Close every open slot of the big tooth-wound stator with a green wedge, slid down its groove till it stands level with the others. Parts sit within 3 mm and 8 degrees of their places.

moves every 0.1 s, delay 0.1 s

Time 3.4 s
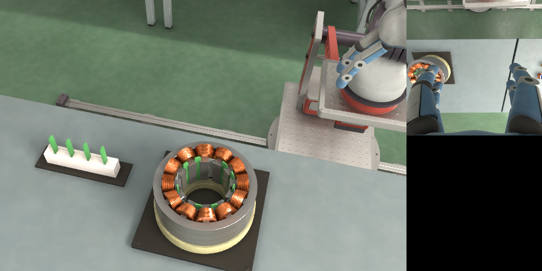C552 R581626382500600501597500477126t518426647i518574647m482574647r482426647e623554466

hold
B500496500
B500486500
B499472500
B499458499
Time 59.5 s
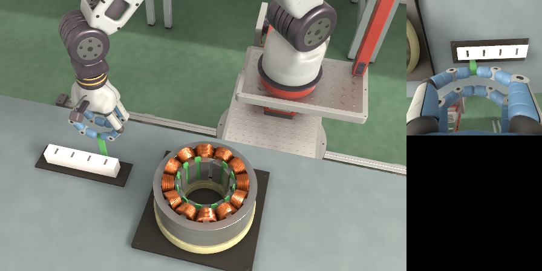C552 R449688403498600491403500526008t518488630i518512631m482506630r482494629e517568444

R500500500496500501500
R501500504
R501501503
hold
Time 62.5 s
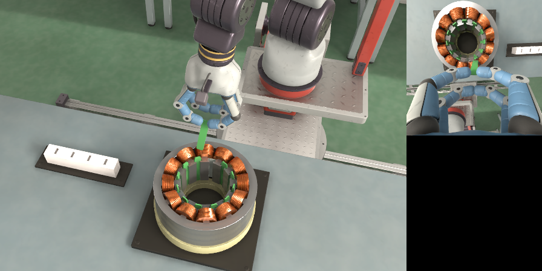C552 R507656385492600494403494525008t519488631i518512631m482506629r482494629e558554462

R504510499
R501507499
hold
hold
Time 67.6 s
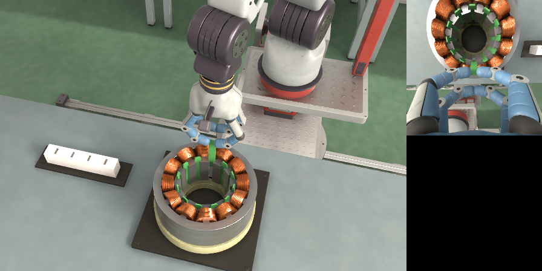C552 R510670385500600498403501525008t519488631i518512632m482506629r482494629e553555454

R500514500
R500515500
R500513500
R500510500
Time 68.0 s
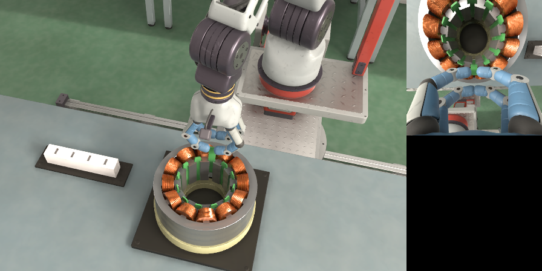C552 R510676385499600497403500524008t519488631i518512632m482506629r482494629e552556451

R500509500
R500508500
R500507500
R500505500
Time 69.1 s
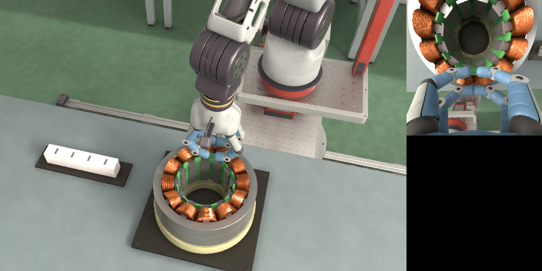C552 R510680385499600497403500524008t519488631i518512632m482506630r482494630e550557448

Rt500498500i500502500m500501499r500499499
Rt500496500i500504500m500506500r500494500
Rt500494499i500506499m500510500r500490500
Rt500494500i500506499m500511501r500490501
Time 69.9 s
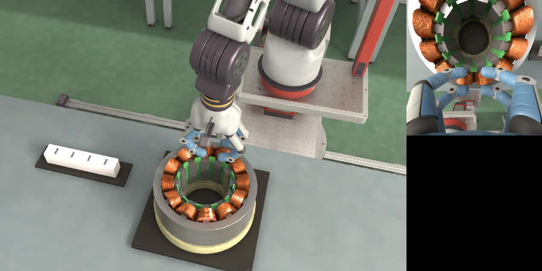C552 R510680385499600497403500524023t519481631i518519631m482519631r482482630e550557448

R500497500
R500490500
R500478498t500497500i500503500m500503500r500497500
R499465495t500494500i500506500m500506500r500493500
R497457487t500491500i500509500m500510500r500490500
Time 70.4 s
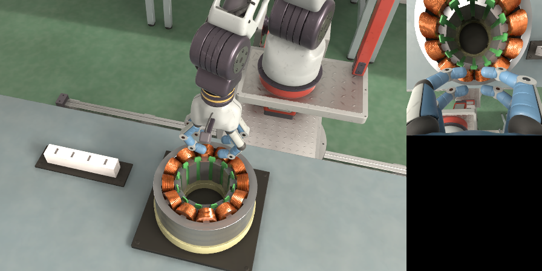C552 R510676385499600497403500524023t519480631i518520631m482519631r482481631e551556451

R494455477t500489501i500511500m500511500r500489500
R492459468t500489505i500512505m500512505r500488505
R491463462t500489510i500512510m500512510r500488510
R490468461t500492509i500509510r500491510
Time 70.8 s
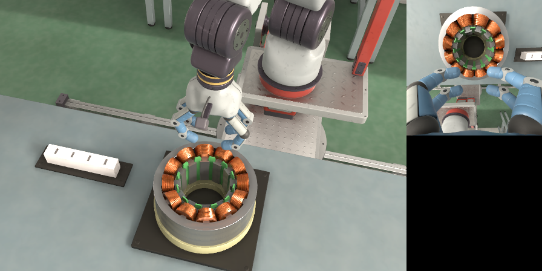C552 R507657376499600497403500524047t519468632i518531632m482531632r482469632e553556452

R490472463i500505506m500505506
R493479469
R495486478t500497501
R496491487t500499500
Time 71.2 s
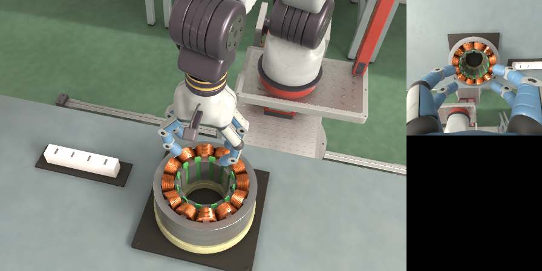C552 R503646361499600498403500524064t519460641i518540641m482540641r482460641e549558442

R498495493t500501499
R499498496t500501499
hold
R500500500
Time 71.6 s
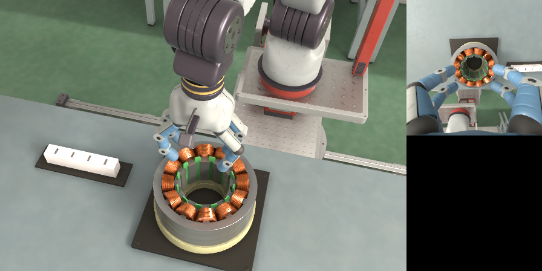C552 R502643357499600497403500524064t519460641i518540641m482540641r482460641e547559440

hold
hold
hold
hold
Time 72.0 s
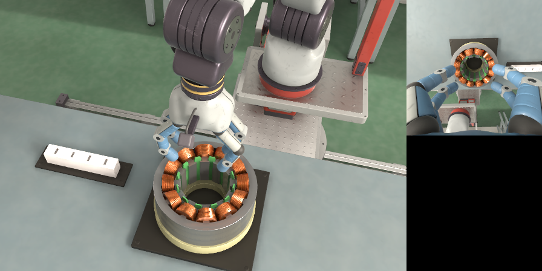C552 R502643357499600497403500524064t519460641i518540641m482540641r482460641e547559440

hold
hold
hold
hold
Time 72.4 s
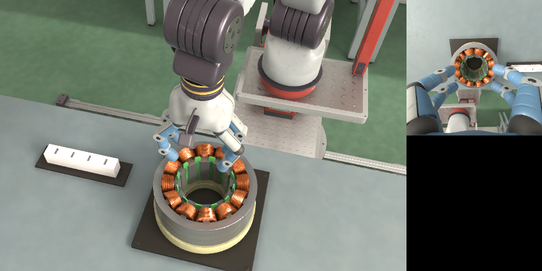C552 R502643357499600497403500524064t519460641i518540641m482540641r482460641e547559440

hold
hold
hold
hold
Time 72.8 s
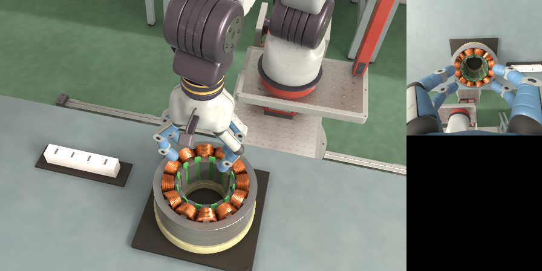C552 R502643357499600497403500524064t519460641i518540641m482540641r482460641e547559440

done
